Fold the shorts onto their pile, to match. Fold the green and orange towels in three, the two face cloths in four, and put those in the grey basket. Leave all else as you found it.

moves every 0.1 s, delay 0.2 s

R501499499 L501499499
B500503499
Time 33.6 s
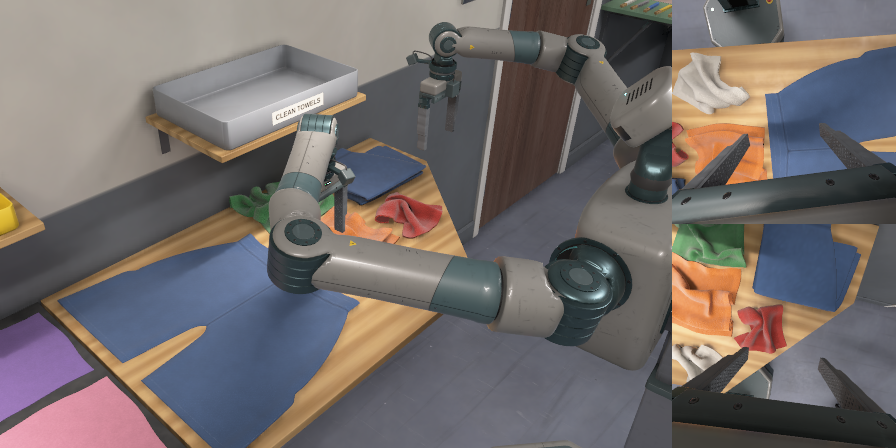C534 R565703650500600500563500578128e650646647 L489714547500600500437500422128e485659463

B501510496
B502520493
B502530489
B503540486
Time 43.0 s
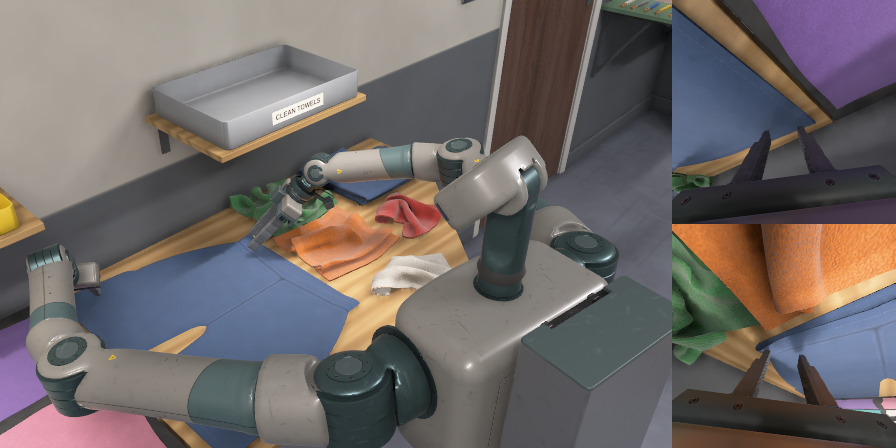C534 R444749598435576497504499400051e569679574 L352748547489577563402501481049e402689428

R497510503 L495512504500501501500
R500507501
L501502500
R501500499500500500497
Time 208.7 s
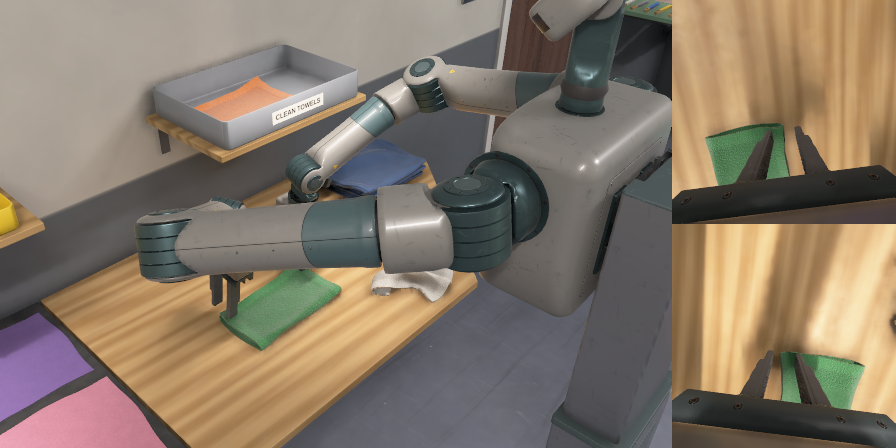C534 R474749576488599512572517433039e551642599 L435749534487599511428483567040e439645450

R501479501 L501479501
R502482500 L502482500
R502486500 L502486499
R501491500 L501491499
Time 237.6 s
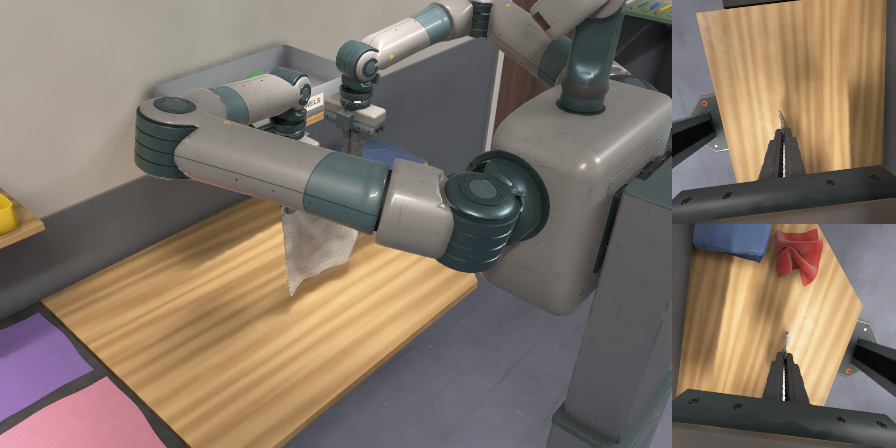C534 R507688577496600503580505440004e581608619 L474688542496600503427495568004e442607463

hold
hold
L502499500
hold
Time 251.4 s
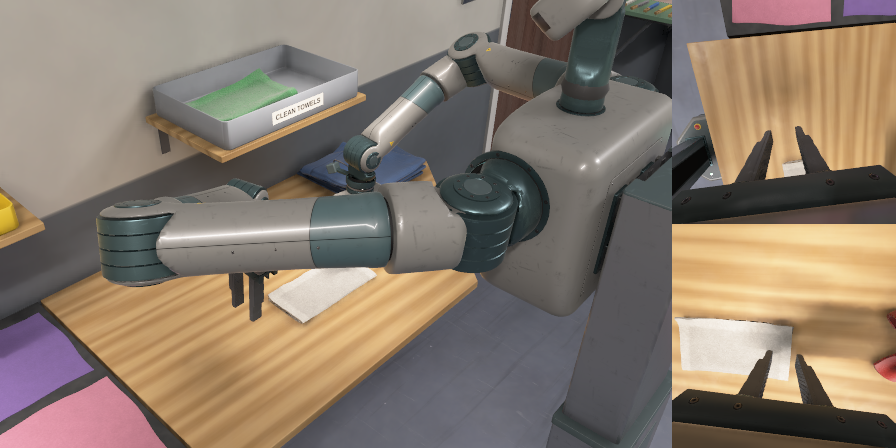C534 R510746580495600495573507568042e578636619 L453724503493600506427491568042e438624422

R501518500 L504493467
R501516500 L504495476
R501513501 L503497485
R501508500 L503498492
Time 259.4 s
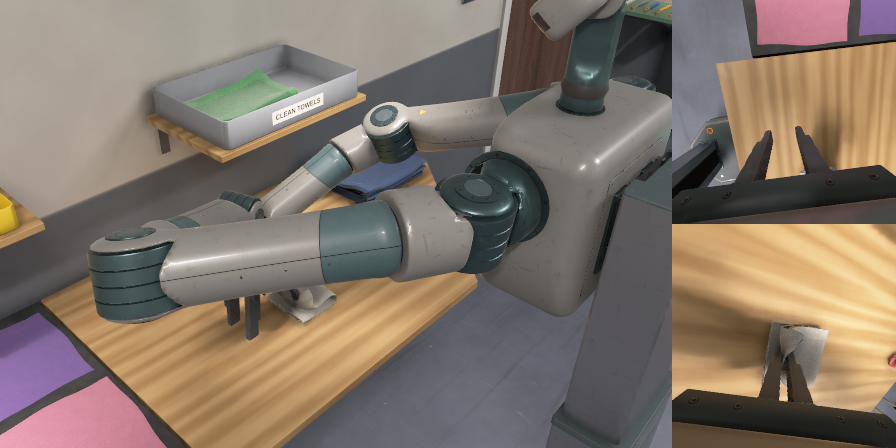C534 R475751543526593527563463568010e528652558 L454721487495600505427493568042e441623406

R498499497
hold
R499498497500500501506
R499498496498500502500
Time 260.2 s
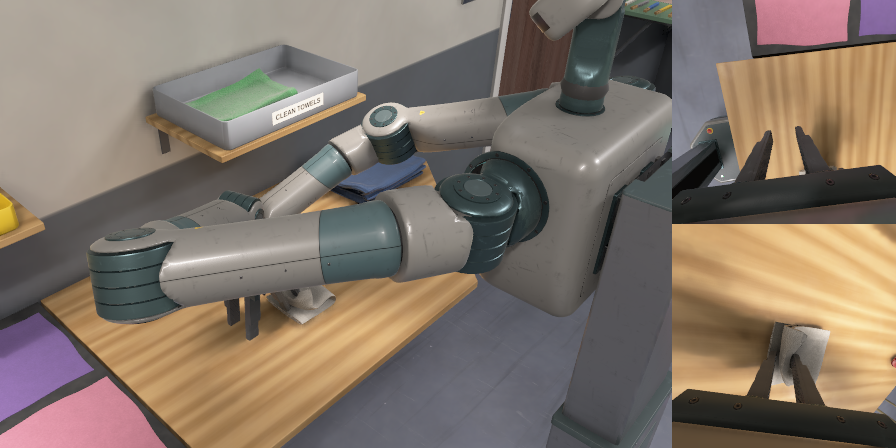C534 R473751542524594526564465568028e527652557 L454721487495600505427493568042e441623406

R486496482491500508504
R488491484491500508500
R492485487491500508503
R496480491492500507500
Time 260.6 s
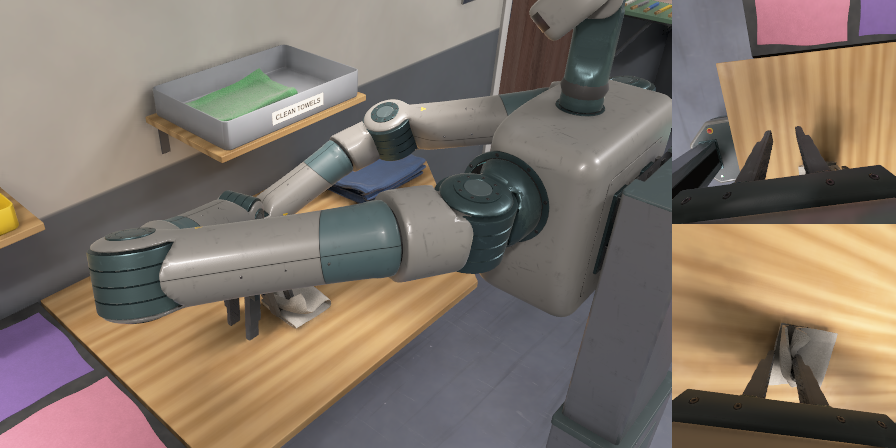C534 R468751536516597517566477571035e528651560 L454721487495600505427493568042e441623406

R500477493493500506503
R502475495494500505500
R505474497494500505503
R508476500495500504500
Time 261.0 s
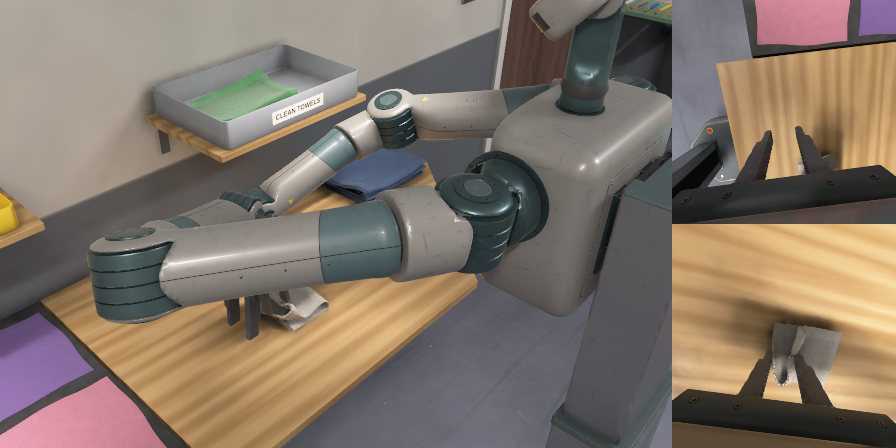C534 R465745533508599508568489573041e530647567 L454721487495600505427493568042e441623406

R510477502495500504500
R511481503
R509485504497500502500
R507491502
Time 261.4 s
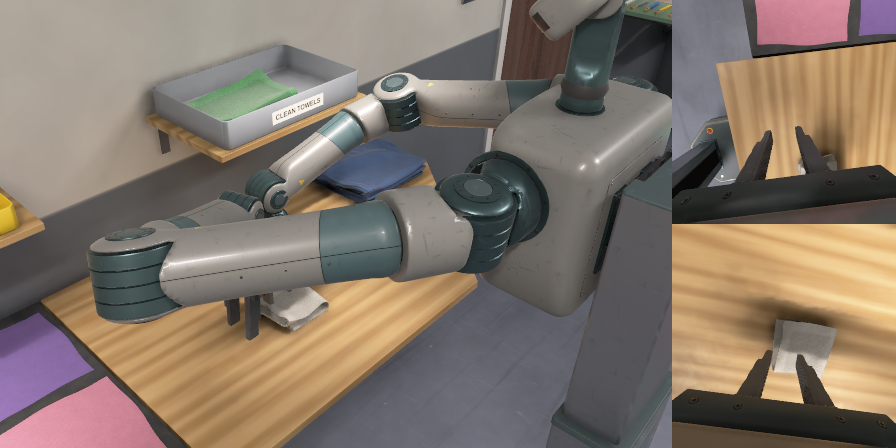C534 R467737532502600502568497573044e533642575 L454721487495600505427493568042e441623406

R504496501
hold
hold
hold
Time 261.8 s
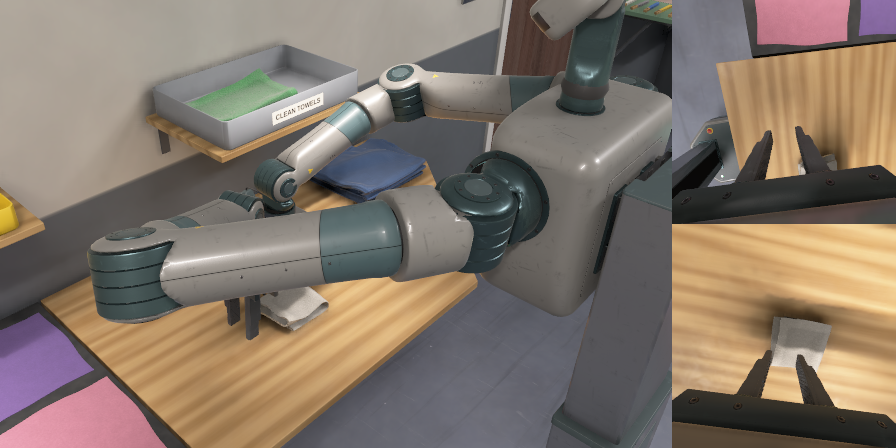C534 R469733533500600500568500573044e536640580 L454721487495600505427493568042e441623406

hold
hold
R502499501
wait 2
R506501507499500501503
R511503514498501502506
R518506525497502503500
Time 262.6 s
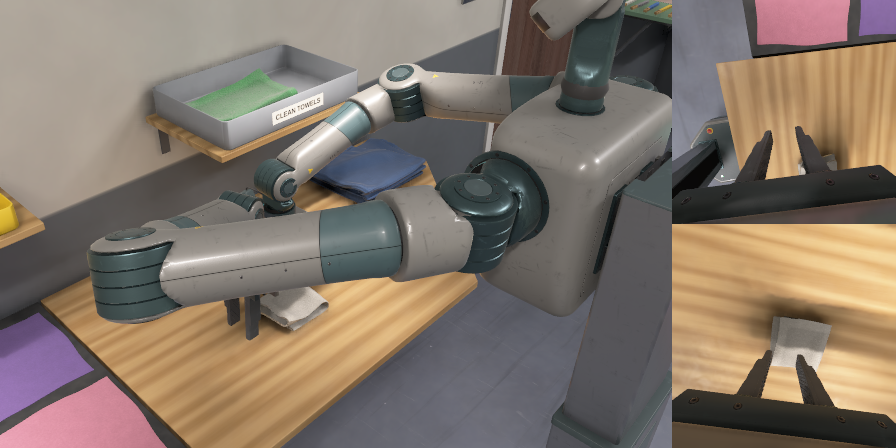C534 R469734533500600500568500573044e536640580 L454721487495600505427493568042e441623406

R522510532495502505500
R524515536494502506500
R523521534494502506500
R518529526
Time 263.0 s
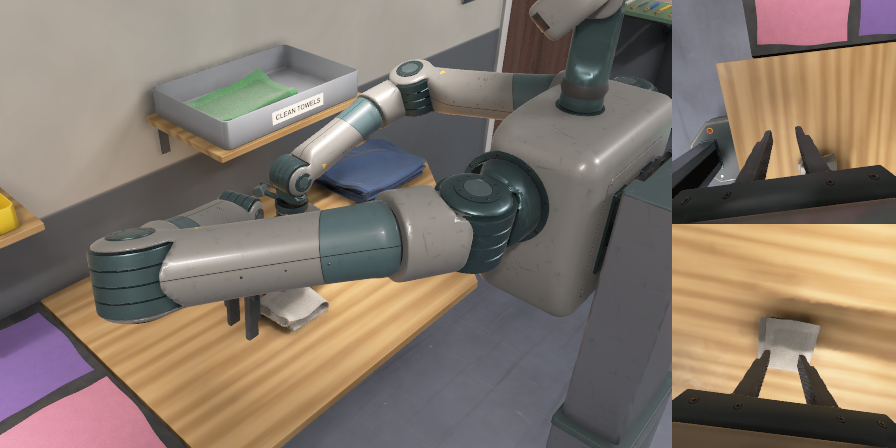C534 R475736541496600496569506572050e542641589 L454721487495600505427493568042e441623406

R512536518497501502503
R507536509
R504531504
R502522501
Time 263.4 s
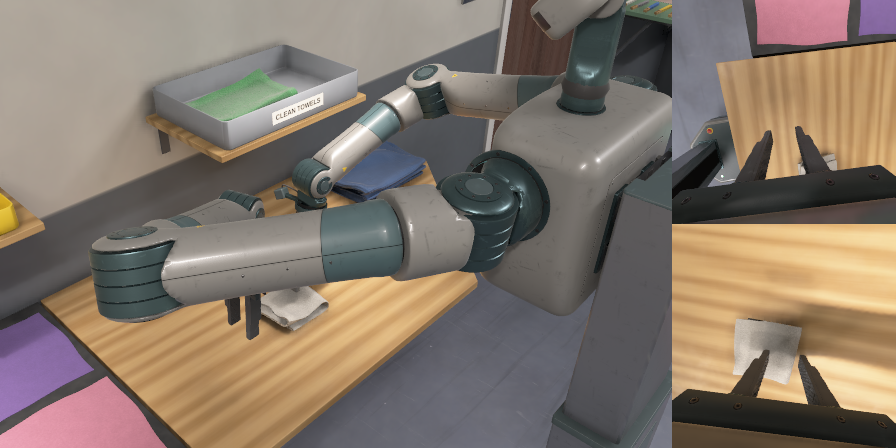C534 R481746550491599491570513570053e553647599 L454721487495600505427493568042e441623406

R502515500
R501508500
hold
R502503500
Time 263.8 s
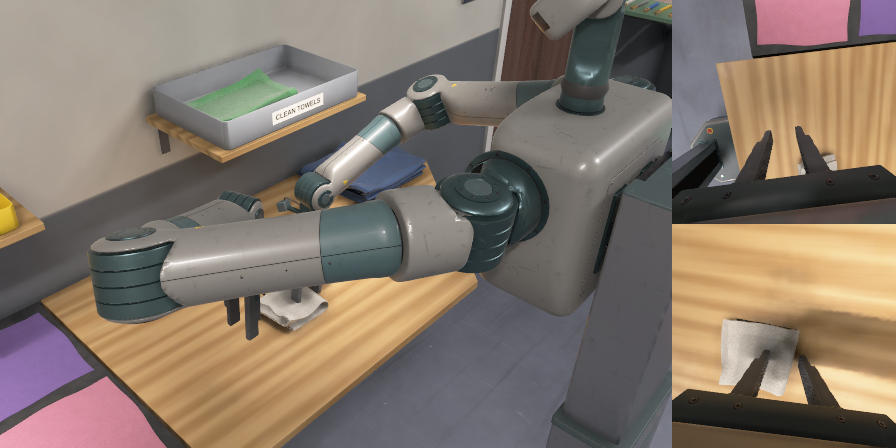C534 R481754550491599490570513570054e554653598 L454721487495600505427493568042e441623406

hold
R502503500501500499500
hold
hold
R501502499501500499497
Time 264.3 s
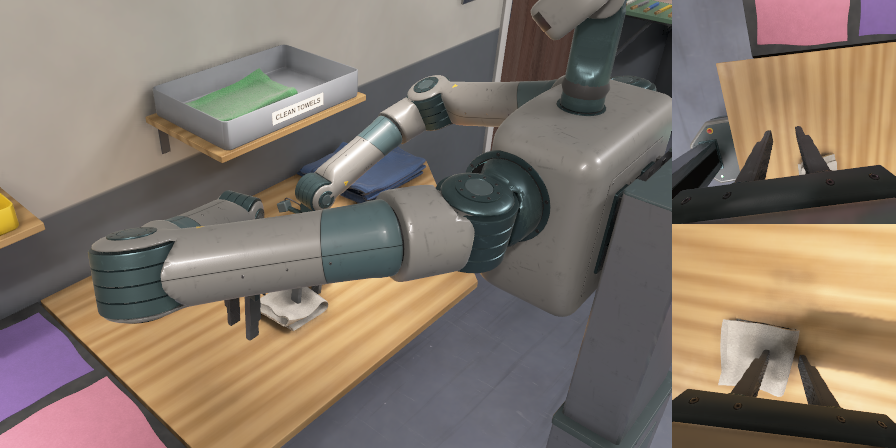C534 R481754550491599490570514570054e554653598 L454721487495600505427493568042e441623406

R500502498
R499502497501500499497
R498502496
R498502496500500499497
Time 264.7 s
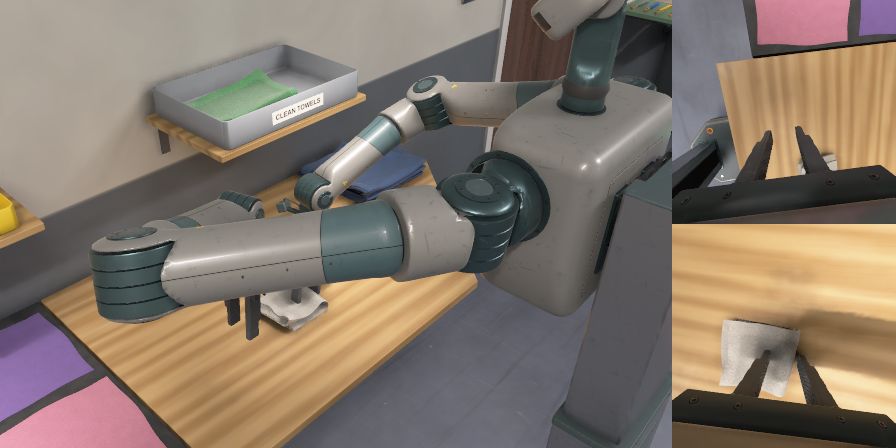C534 R481754550491599491570513570048e553653598 L454721487495600505427493568042e441623406

R498502496
R498502496500500500497
R498502495501500500500
R498502495501500500497
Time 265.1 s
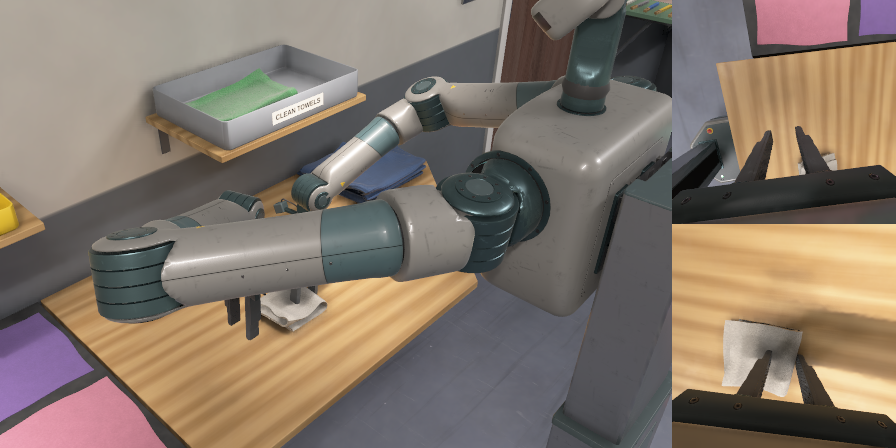C534 R479754549491599490570513570041e552654597 L454721487495600505427493568042e441623406

R498502495
R498502496500500499497
R498502496
R500502497500500499497
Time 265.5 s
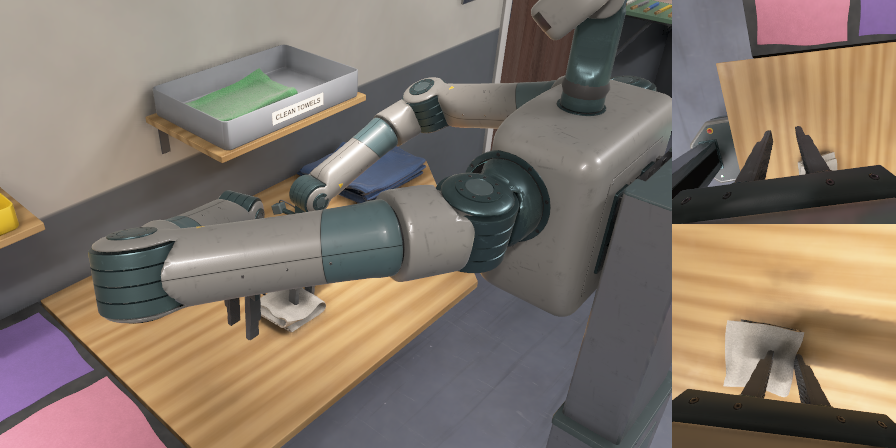C534 R478754548491599491570513570035e551654595 L454721487495600505427493568042e441623406

hold
R502502499501500500497
hold
R502502500501500500497
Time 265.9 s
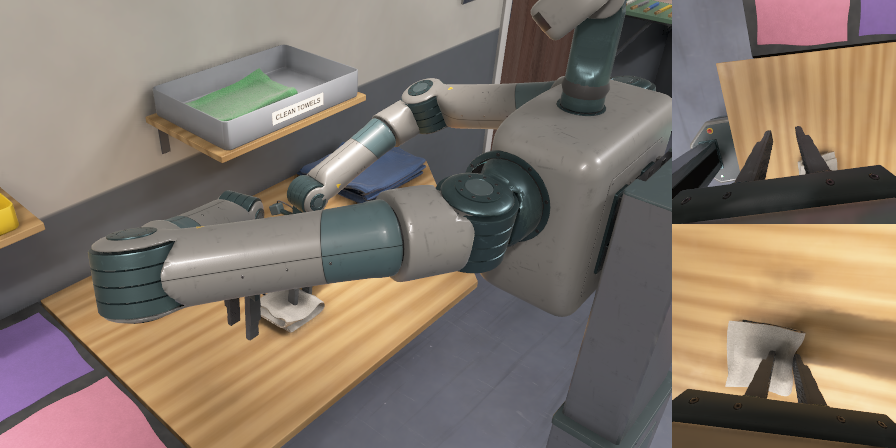C534 R477754547491599490570513570030e550654595 L454721487495600505427493568042e441623406

hold
R503503500500500499497
hold
R503503501500500499497
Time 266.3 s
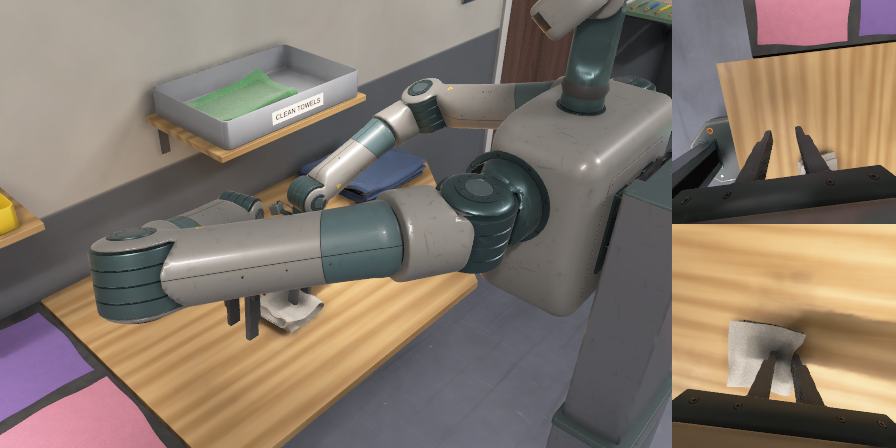C534 R477754547490599491570513570026e550654594 L454721487495600505427493568042e441623406

hold
R503503501501500499497
hold
R504503501501500499497
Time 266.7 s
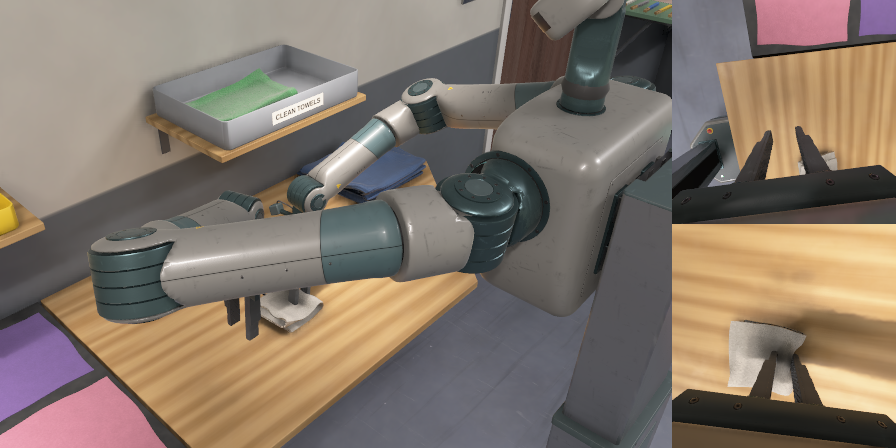C534 R477754547490599490570514570024e550654595 L454721487495600505427493568042e441623406

hold
R503499500500500499497
R502494499500500500500
R501485498499500501497
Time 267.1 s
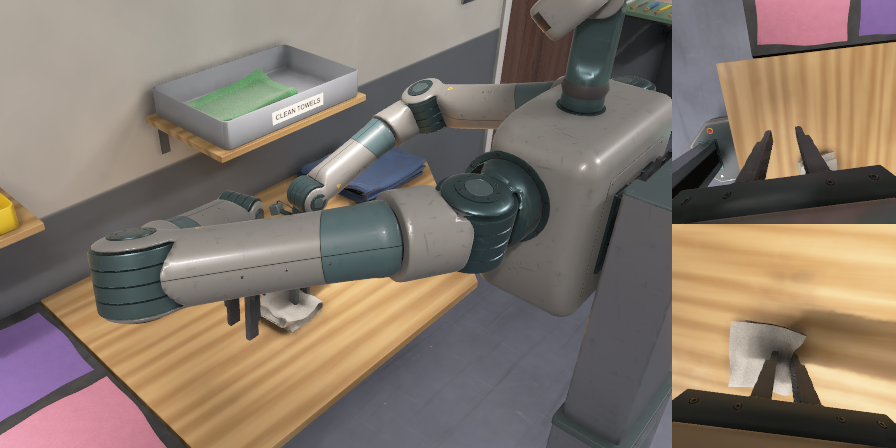C534 R477754546490599490570514570022e550654594 L454721487495600505427493568042e441623406

R501474498498501502497
R501466500497504503497
R503462501497508503497
R506463503497511504497
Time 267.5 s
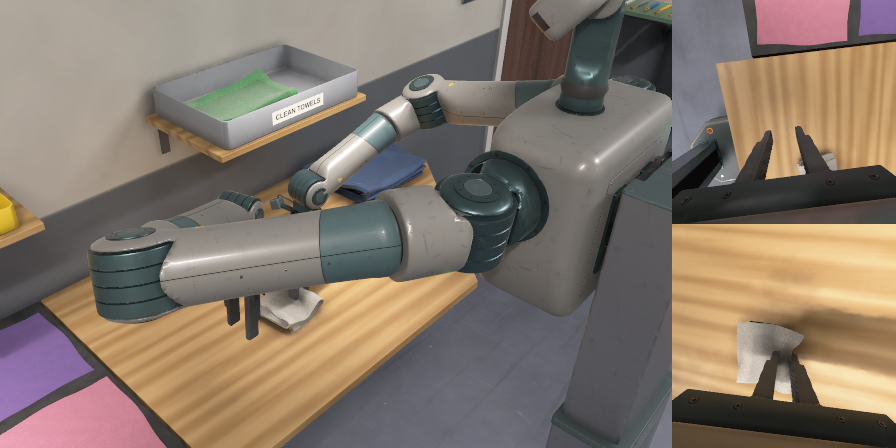C534 R477748546489599489570516569020e551652596 L454721487495600505427493568042e441623406

R507463505497512504497
R508467506497511503497
R506472505497508502497
R505479504498506502497
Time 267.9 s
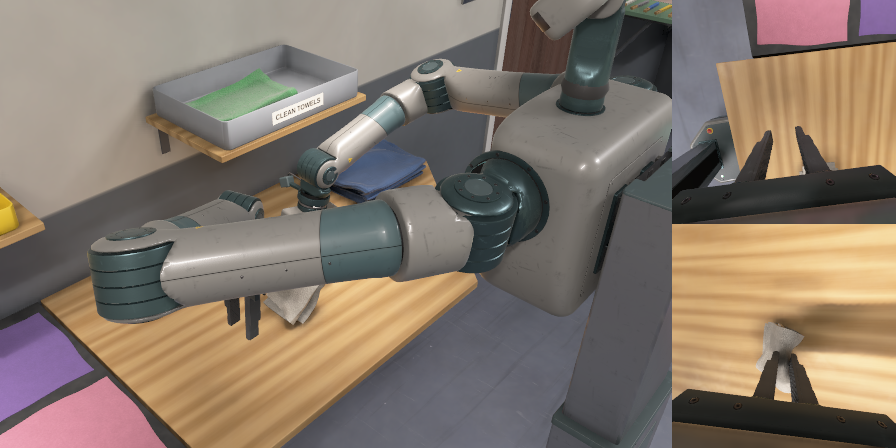C534 R478736547483598488578521559018e555645602 L454721487495600505427493568042e441623406

R504485502498504501497
R503490502499502501497
R503494501499501500497
hold
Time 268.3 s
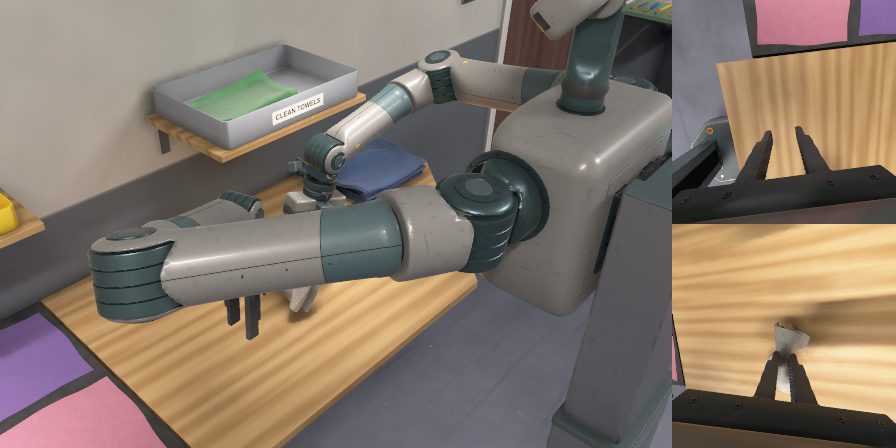C534 R480729548480597487581524553017e559641606 L454721487495600505427493568042e441623406

R501499500500500500497
hold
R501500500500500500497
hold
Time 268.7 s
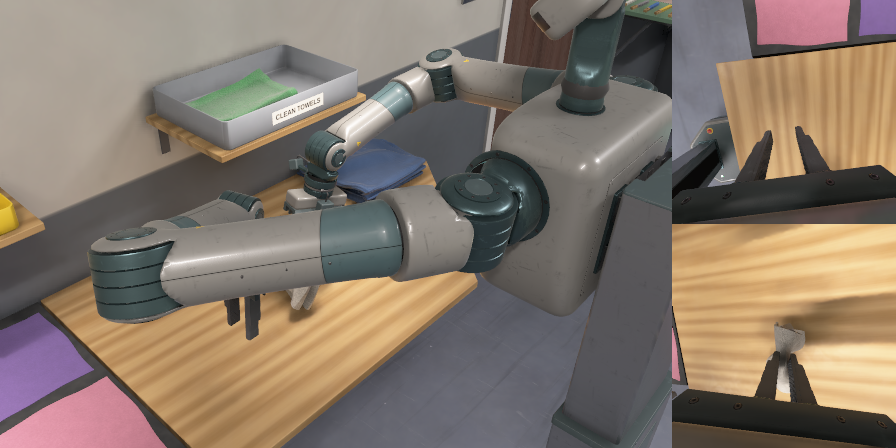C534 R480728549480597486581524553017e560641607 L454721487495600505427493568042e441623406

R502499500
hold
hold
hold
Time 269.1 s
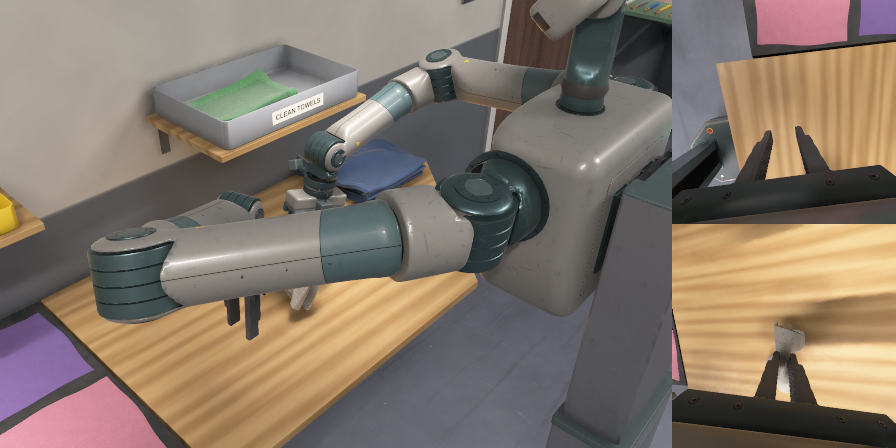C534 R480729549480597486582524553016e560641607 L454721487495600505427493568042e441623406

hold
hold
hold
hold
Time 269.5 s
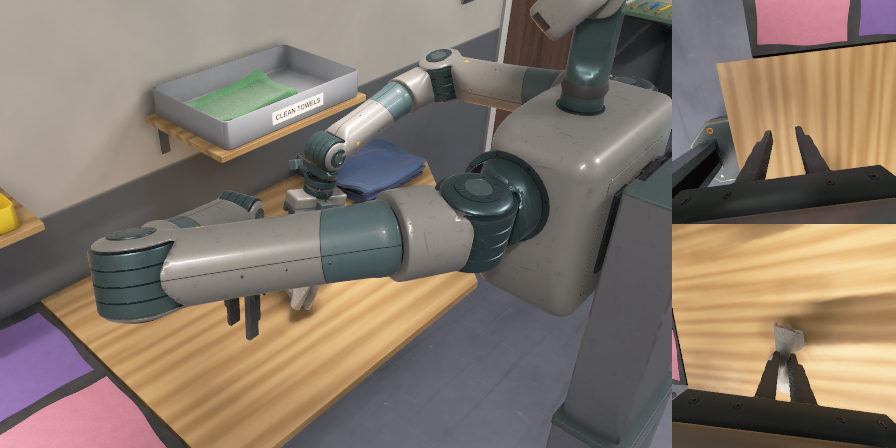C534 R480728549480597486582524553016e560641607 L454721487495600505427493568042e441623406

R504492501500503501500e501493502
R506484504500508501500
R511470508500514502500
R515460513499518502500
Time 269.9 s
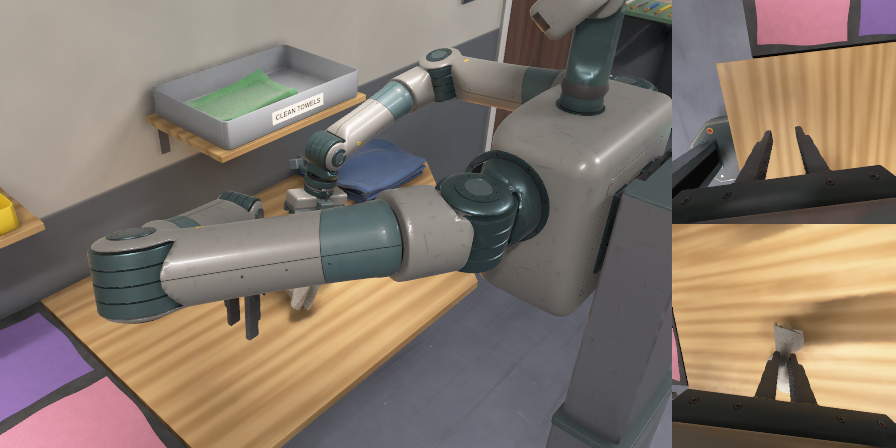C534 R480728549480597487582524551016e560640607 L454721487495600505427493568042e441623406

R518452517499520502497
R519449520499520502500
R519449521499520501497
R519449522499519501500
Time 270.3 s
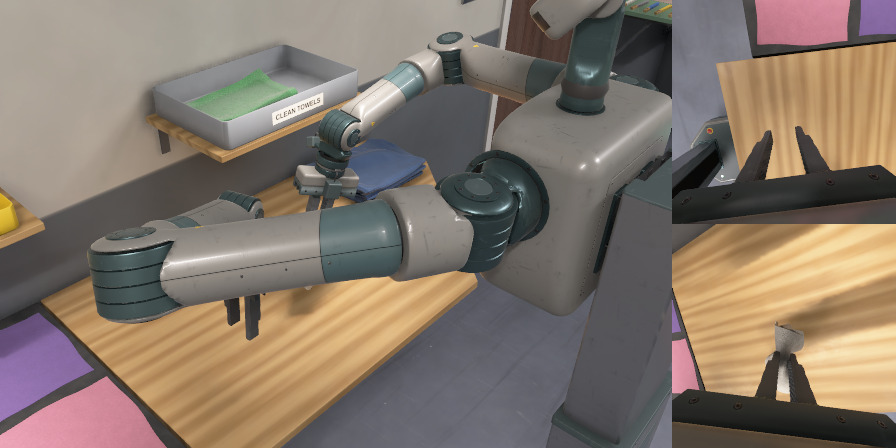C534 R485714553475596491591527533016e565633612 L454721487495600505427493568042e441623406

R519449523500519501497
R520450524500518502500e525466513
R520450526500518502500
R521451527500517502497
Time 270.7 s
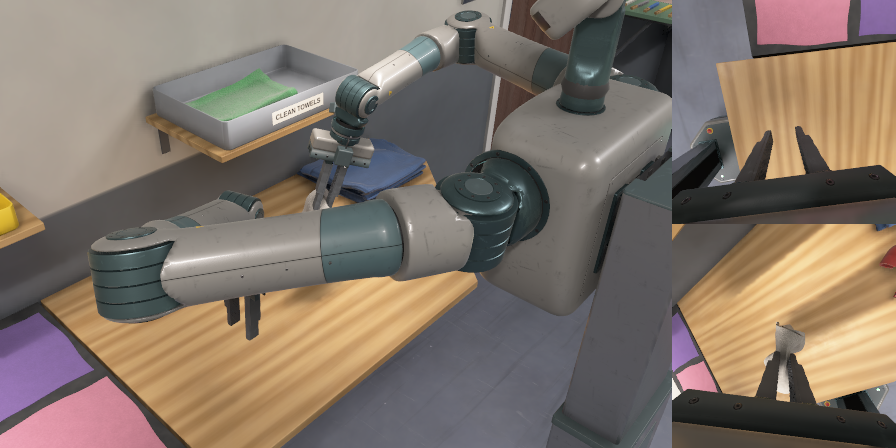C534 R491697560472596496595528512015e573622617 L454721487495600505427493568042e441623406

R521451527500517502500
R521451527500516501500
R520452528500517501500
R520452528500517501497
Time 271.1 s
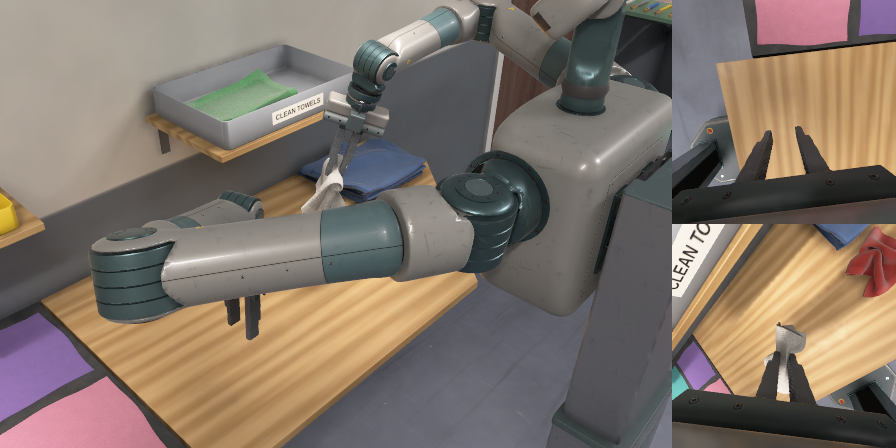C534 R498681569469595502595531492015e583611621 L454721487495600505427493568042e441624406

R520452528500517502500
R519452529501515503500e529474504
R518452530501515503500e529474503
R517453532501514503500e527475501
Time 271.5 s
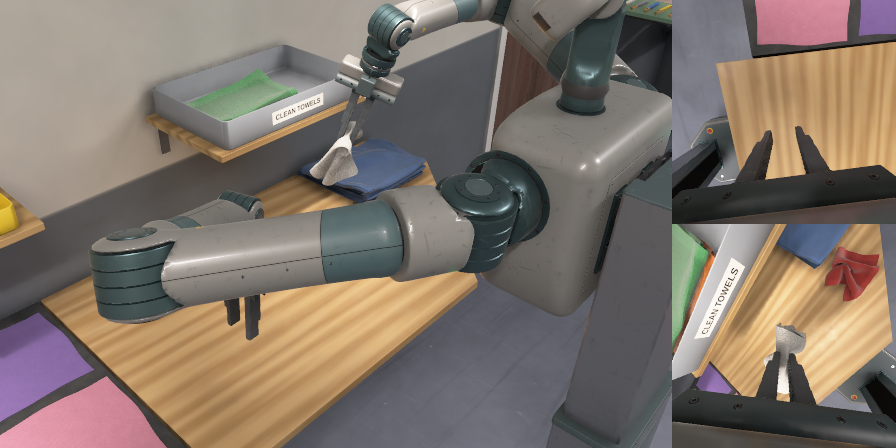C534 R504665578468594508591533474015e593602623 L454721487495600505427493568042e441624406

R515453533501515503500
R513454534502515503497
R511454536502516503500
R509456537502516503500
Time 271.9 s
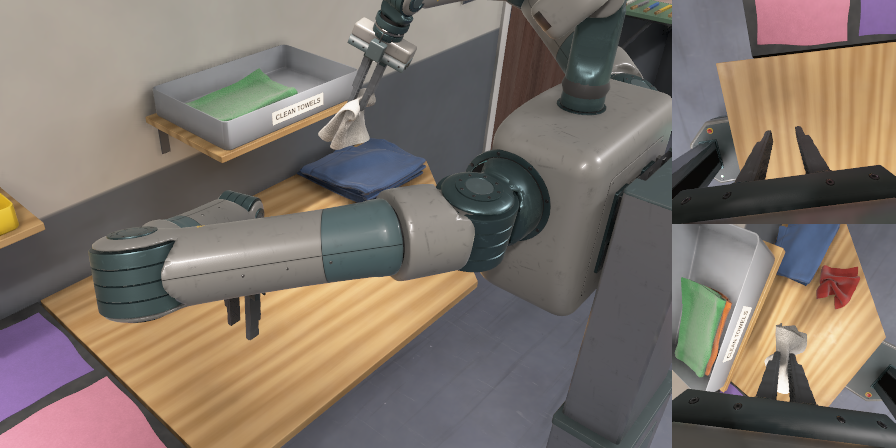C534 R510649589467593515584536460015e603593624 L454721487495600505427493568042e441623406

R505457540502515504500
R502460542503513504500
R496463544503510505500e509489497
R490466545504507505500
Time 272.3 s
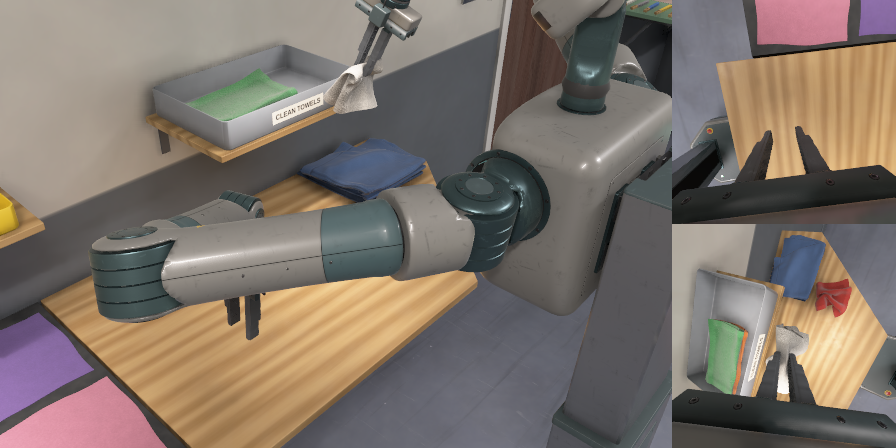C534 R513634602467592523574540447014e610587623 L454721487495600505427493568042e441623406

R483471546504506505500
R477477546505506505500
R471485545505505506500
R466493544506504507497
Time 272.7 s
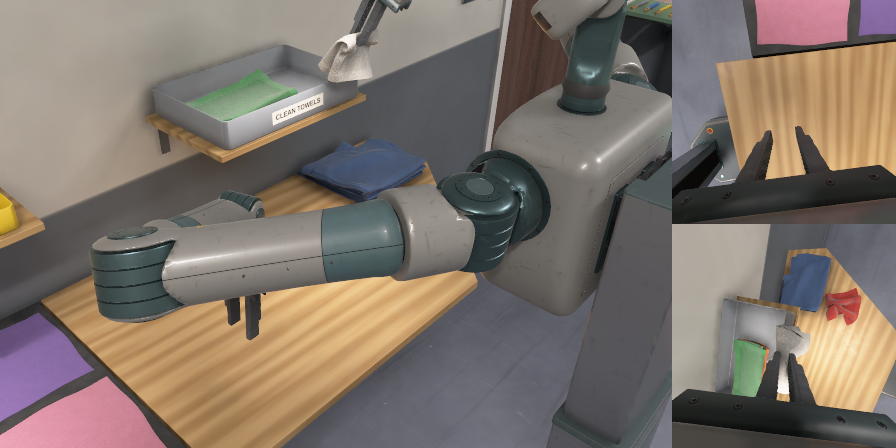C534 R509623617465589529567546442014e612584622 L454721487495600505427493568042e441623406

R463498543506502507500
R461501542507501507500e478509498
R460502540507500507500e476509497
R459503538506500507500e475509496
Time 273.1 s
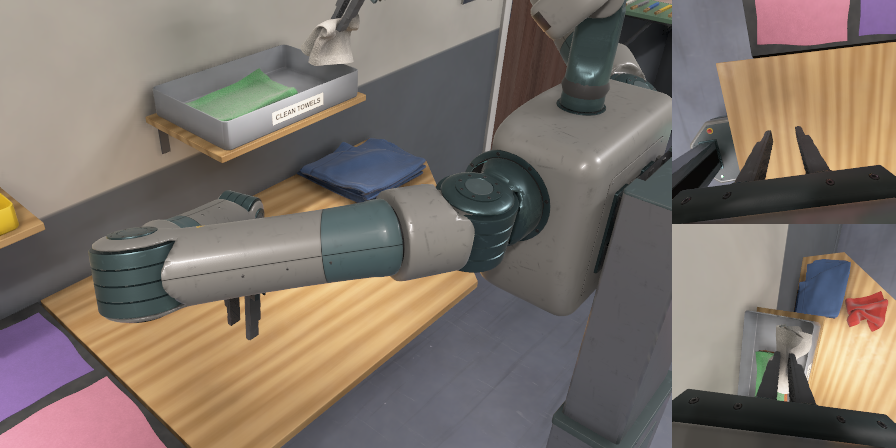C534 R498621633461585536562553442014e607585621 L454721487495600505427493568042e441623406

R464503531505500506500e475509496
R470503525505500505500e478510497
R479503517504500504500e483509498
R485502512
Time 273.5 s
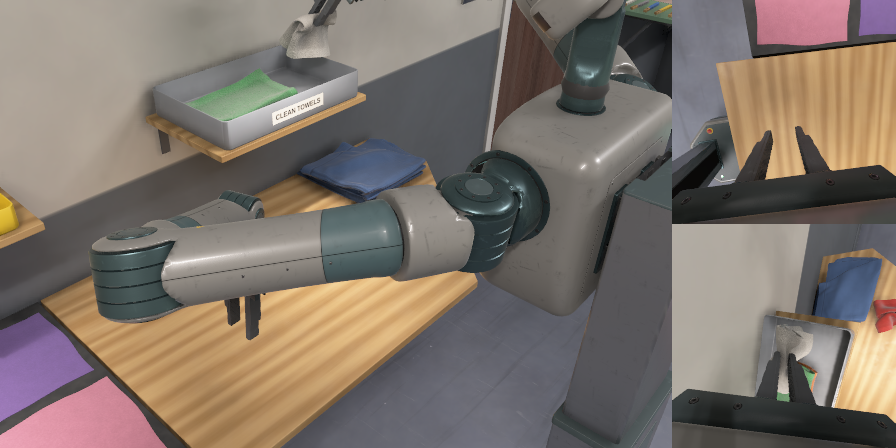C534 R485622646456580541558560445014e599588620 L454721487495600505427493568042e441624406

R492500507502500503500
R497499503501500502500
hold
hold
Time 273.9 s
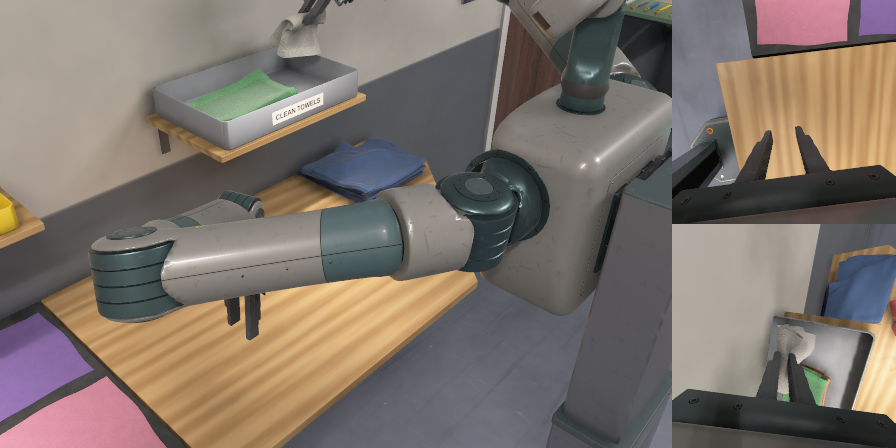C534 R479623650453577543557563447014e594590620 L454721487495600505427493568042e441623406

hold
hold
hold
hold
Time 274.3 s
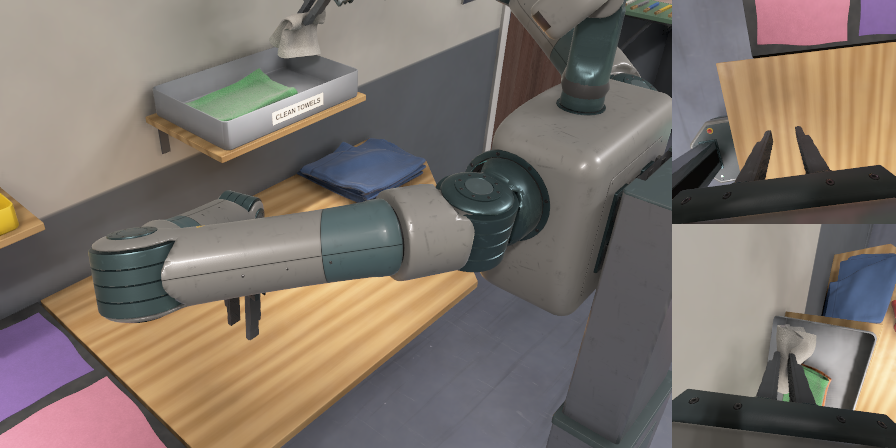C534 R479623650453577543556564447014e594590620 L454721487495600505427493568042e441623406

hold
hold
R498502503501500501500
R494505507501500502500
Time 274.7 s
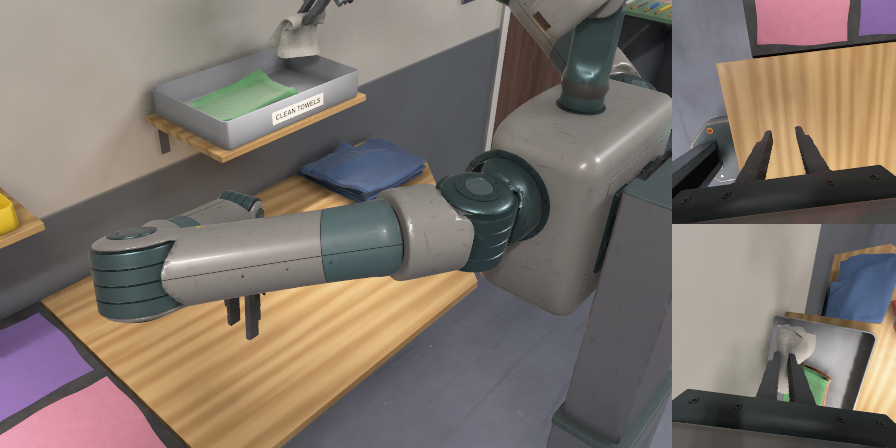C534 R479623650453577543556564447014e594590620 L454721487495600505427493568042e441623406

R488510512502500503500
R484513516503500504500
R482516518504500504500
R481517519504500504500
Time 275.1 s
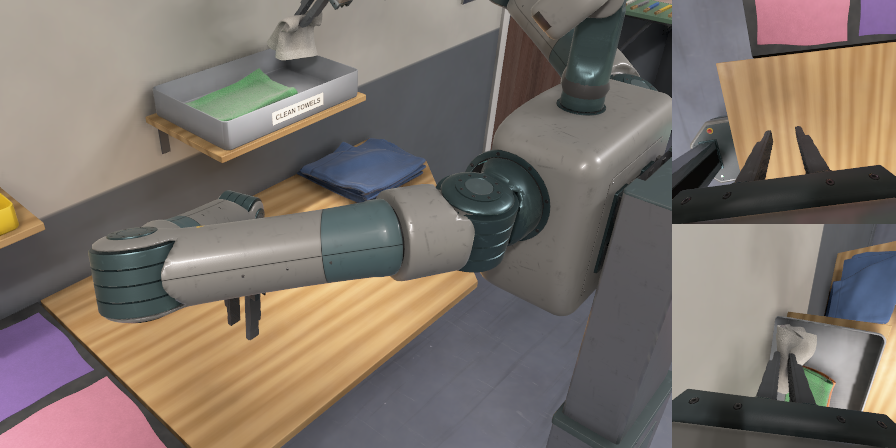C534 R476625653452576544555565448014e593592620 L454721487495600505427493568042e441623406

R481519518504500505500
R483520517504500505500
R484523515504500504500
R486523513503500504500
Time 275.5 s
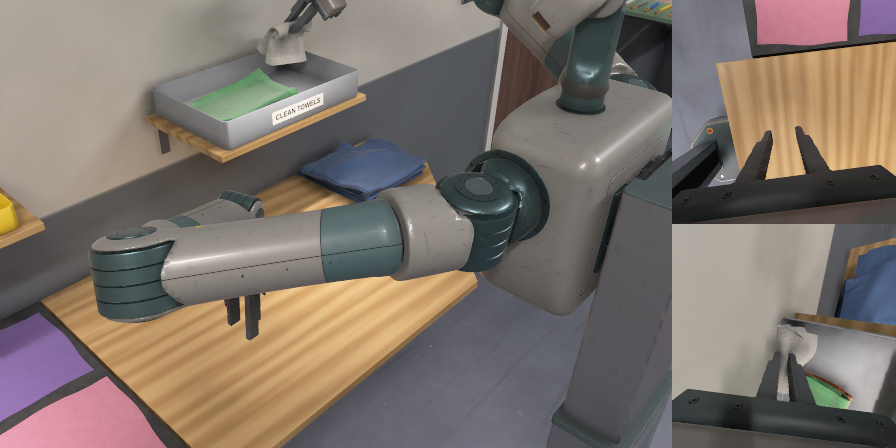C534 R470631660449572547552570451014e589596620 L454721487495600505427493568042e441623406

R493526507503500503500
R502526500
R512523491500500501500
R519517485498500499500
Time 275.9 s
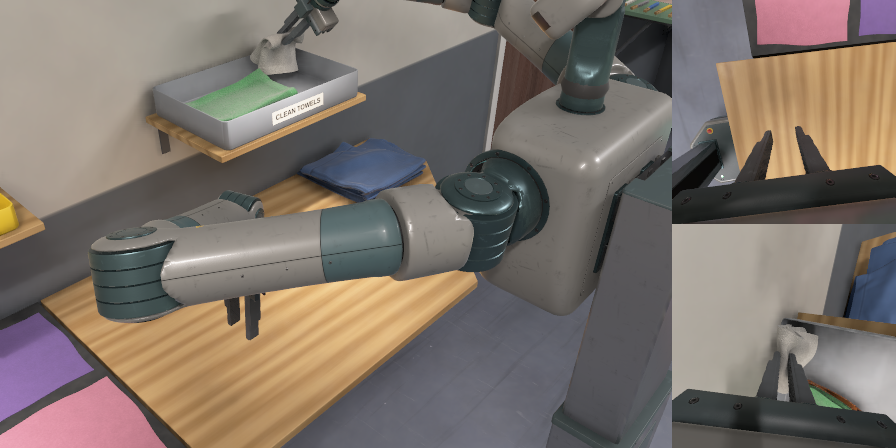C534 R465640664447568550550573453014e586602621 L454721487495600505427493568042e441623406

R524514481497500497500
R525513479496500495500
R524515480495500494500
R523517481494500493500e505499502
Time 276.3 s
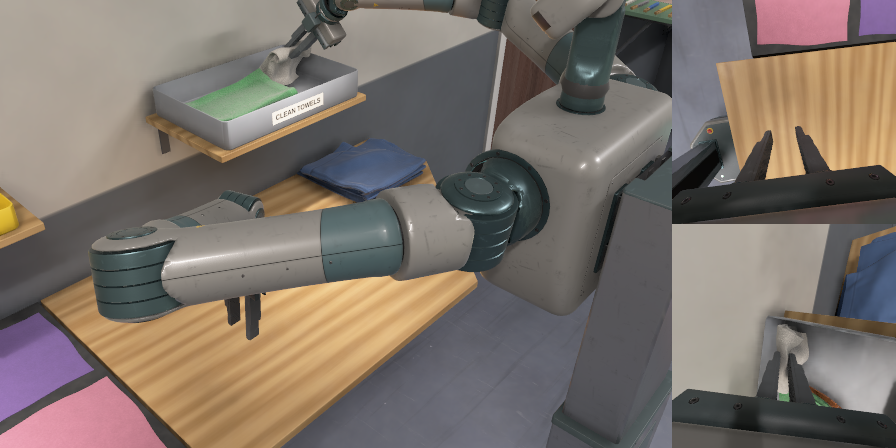C534 R471647659448570549551571452014e591605623 L454721487495600505427493568042e441623406

R521520482493500492500e501498500
R521522483492500491500e499500500
R519524484491500490497
R518524486491500490500
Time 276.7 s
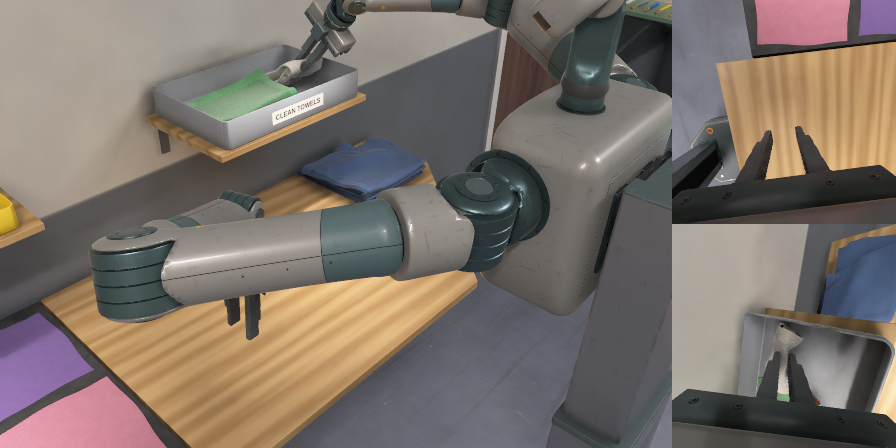C534 R478653652454577544556564447014e595605624 L454721487495600505427493568042e441623406

R514522488492500492500
R512518491494500493500
R508513493495500495500
R506509495497500496500
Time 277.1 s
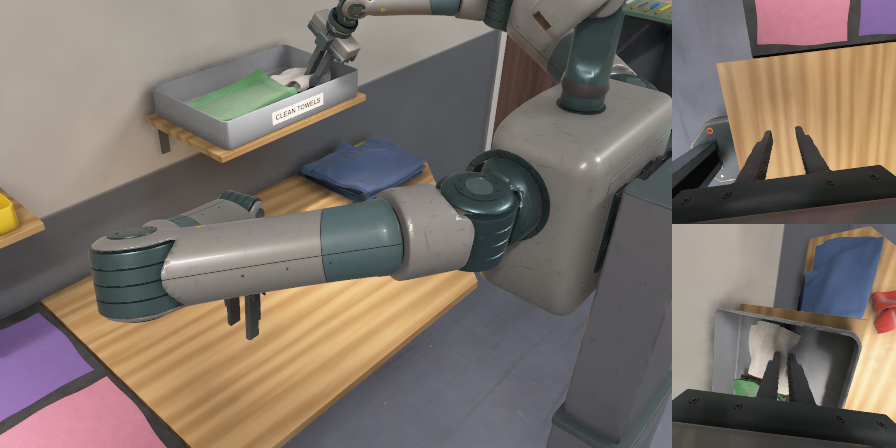C534 R483661647462585535562552441014e594606624 L454721487495600505427493568042e441623406

R504505497498500497497
hold
hold
R502500500
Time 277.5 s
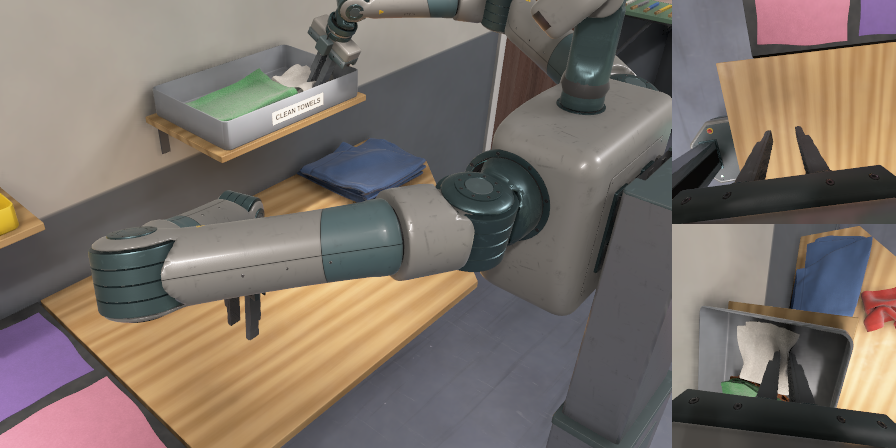C534 R484664646465588532564547440014e593607624 L454721487495600505427493568042e441623406

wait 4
R502498499500500500514
R503497499500500500524
R504495498
R504495498499500500504
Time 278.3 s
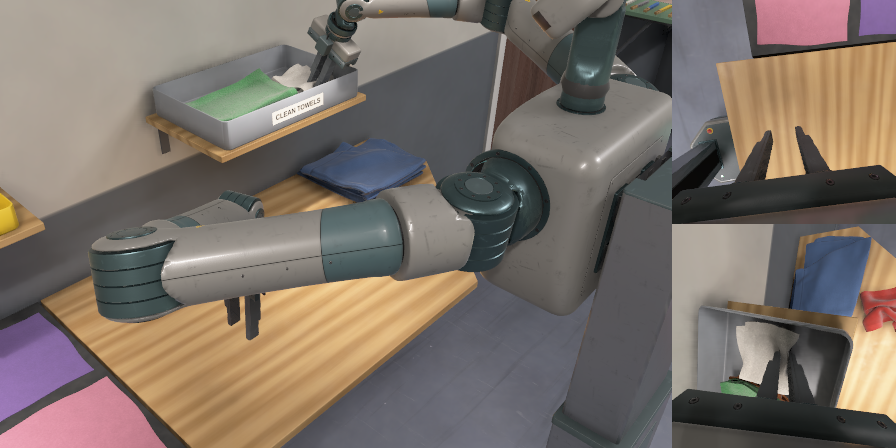C534 R484664646466588532565547440019e593607624 L454721487495600505427493568042e441623406

R505490497
R507485495
R510476493
R512469490
